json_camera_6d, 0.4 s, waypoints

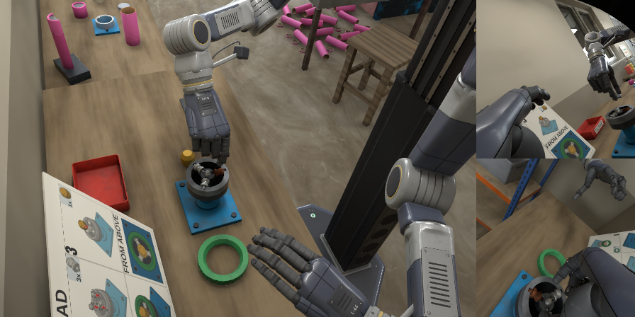R -49 -15 802, -7 65 75, 39 71 -58, 25, tips 15 19 124, 16 75 125, 6 43 75, -10 40 66, -21 39 60. L 73 170 597, -57 0 82, 53 76 37, 96, tips 15 26 114, 21 -121 115, 4 -121 116, -13 -121 112, -29 -118 92. Base. Camera 761, 6 -66 -75
{"right": {"position": [-0.049, -0.015, 0.802], "rotation": [0.917, -0.259, 0.304, 0.393, 0.712, -0.582], "gripper": 0.025, "thumb": [0.015, 0.019, 0.124], "index": [0.016, 0.075, 0.125], "middle": [0.006, 0.043, 0.075], "ring": [-0.010, 0.040, 0.066], "little": [-0.021, 0.039, 0.060]}, "left": {"position": [0.073, 0.170, 0.597], "rotation": [0.627, -0.646, 0.435, 0.532, 0.763, 0.367], "gripper": 0.096, "thumb": [0.015, 0.026, 0.114], "index": [0.021, -0.121, 0.115], "middle": [0.004, -0.121, 0.116], "ring": [-0.013, -0.121, 0.112], "little": [-0.029, -0.118, 0.092]}, "base": [0.000, 0.000, 0.000]}

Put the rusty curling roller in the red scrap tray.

{"right": {"position": [-0.043, 0.006, 0.811], "rotation": [0.936, -0.223, 0.274, 0.347, 0.718, -0.603], "gripper": 0.014, "thumb": [0.015, 0.027, 0.124], "index": [0.015, 0.064, 0.125], "middle": [0.006, 0.044, 0.076], "ring": [-0.010, 0.040, 0.066], "little": [-0.021, 0.039, 0.059]}, "left": {"position": [0.073, 0.170, 0.597], "rotation": [0.627, -0.646, 0.434, 0.532, 0.763, 0.367], "gripper": 0.096, "thumb": [0.015, 0.026, 0.114], "index": [0.022, -0.121, 0.115], "middle": [0.004, -0.121, 0.116], "ring": [-0.013, -0.121, 0.112], "little": [-0.029, -0.118, 0.092]}, "base": [0.000, 0.000, 0.000]}
